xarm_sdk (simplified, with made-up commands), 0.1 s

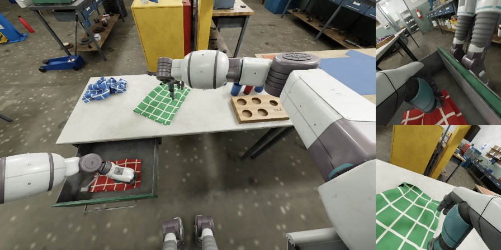R 792 7 900, 0 0 -100, 89 -45 0, 80, tips 21 8 153, 30 108 155, 6 108 155. L 331 302 668, -10 0 -100, 6 100 -1, 0, tips 22 -47 153, 25 -67 156, 9 -56 79. Base. Camera 179 -7 1443, 55 -5 -84, -9 -100 0
right.set_servo_cartesian([792.4, 7.2, 899.8, 179.8, -0.2, 62.9])
right.set_gripper_position(571)
right.move_thumb(21.3, 7.6, 153.1)
right.move_index(29.6, 108.0, 154.8)
right.move_middle(6.0, 108.1, 154.5)
left.set_servo_cartesian([331.5, 302.2, 667.6, -179.7, -5.6, 176.7])
left.set_gripper_position(0)
left.move_thumb(22.0, -47.1, 153.5)
left.move_index(25.1, -66.7, 155.7)
left.move_middle(8.6, -56.0, 78.6)
base.move(0.0, 0.0, 0.0)

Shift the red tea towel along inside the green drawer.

right.set_servo_cartesian([792.4, 7.2, 899.6, 179.8, -0.2, 62.9])
right.set_gripper_position(573)
right.move_thumb(21.4, 7.7, 153.1)
right.move_index(29.6, 107.9, 154.9)
right.move_middle(5.9, 108.6, 154.5)
left.set_servo_cartesian([330.6, 303.3, 665.6, -179.7, -5.6, 176.7])
left.set_gripper_position(1)
left.move_thumb(24.8, -77.8, 140.6)
left.move_index(30.8, -34.0, 140.5)
left.move_middle(8.7, -55.5, 79.0)
base.move(0.0, -0.2, 0.0)
